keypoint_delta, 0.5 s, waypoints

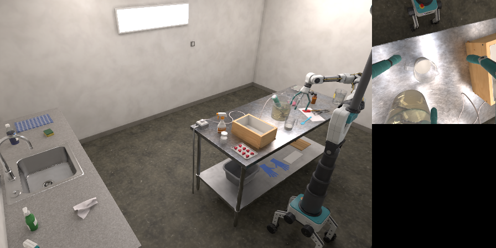R 1035 1077 2033, -25 96 -11, -96 -23 15, 150, tips 0 -82 199, 70 40 199, -70 40 199. Base. Camera 2236, 0 53 85, 100 0 0

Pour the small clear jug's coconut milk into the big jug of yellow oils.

R522589517465503479497487546t500500500i500500500m500500500 B500500500
